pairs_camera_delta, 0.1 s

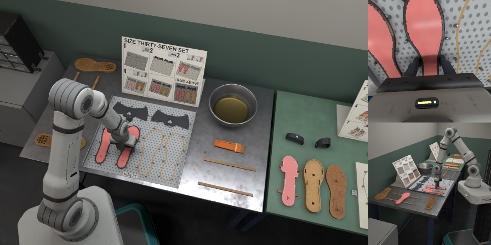R -272 124 1346, 0 48 88, 97 20 -11, 56. Base. Camera 2105, 0 -48 -88

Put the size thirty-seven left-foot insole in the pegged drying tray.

position x=+0 y=+0 z=+0 grip=+11
